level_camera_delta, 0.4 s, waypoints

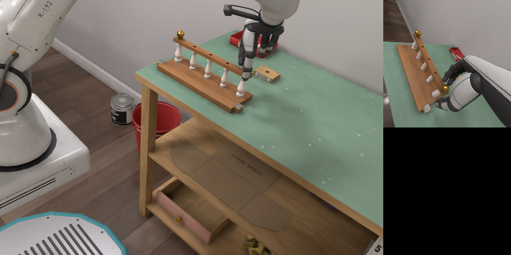R 223 509 932, -1 100 0, 10 0 99, 58, tips 22 16 178, 34 95 178, 9 96 178, -14 57 93, -30 55 85. Camera 1462, 7 64 77, 99 -11 0

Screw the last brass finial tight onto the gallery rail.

R501501500500500501478t499521499i500499500m500499500r500500500l500500499
